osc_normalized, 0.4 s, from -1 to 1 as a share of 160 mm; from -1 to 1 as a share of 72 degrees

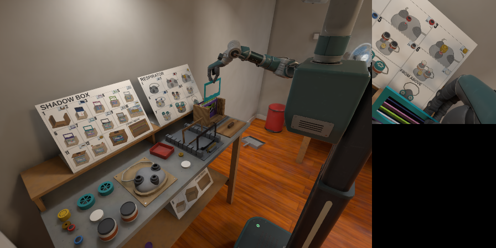R 592 -237 1126, 8 0 -100, 100 -4 8, 0, tips 15 39 124, 23 52 125, 5 52 124, -10 43 56, -22 42 51. Base. Camera 24 702 1447, 56 -66 -50, -77 -63 -4

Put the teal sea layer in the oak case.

[0.005, -0.002, -0.140, -0.008, -0.004, 0.018, 1.00, -0.007, -0.006, -0.003, 0.000, 0.000, 0.000, 0.000, 0.000, 0.000, 0.000, 0.000, 0.000, 0.000, 0.000, 0.000, 0.000, 0.000, 0.000]
